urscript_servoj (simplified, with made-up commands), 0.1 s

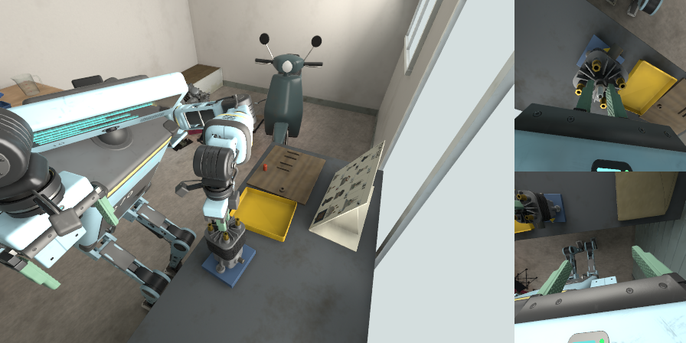R joints 28 131 47 115 -37 99 -130, 336 -272 1125, 0 0 -100, 0 -100 0, 110. L joints 140 5 -85 86 105 -97 -88, 472 -46 961, 0 0 -100, -18 98 0, 24. Torso joints 295. Base. Camera 677 -371 1484, -24 70 -67, 95 33 0
right: servoj([0.4899, 2.2879, 0.8178, 2.0032, -0.6396, 1.7283, -2.2775])
right: rq_move(0)
left: servoj([2.4432, 0.0867, -1.4888, 1.4945, 1.8406, -1.6942, -1.5287])
left: rq_move(199)
set_torso([0.295])
set_base([0.000, 0.000, 0.0000])

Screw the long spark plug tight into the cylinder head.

left: servoj([2.4810, 0.0892, -1.5369, 1.4948, 1.8807, -1.6537, -1.0697])
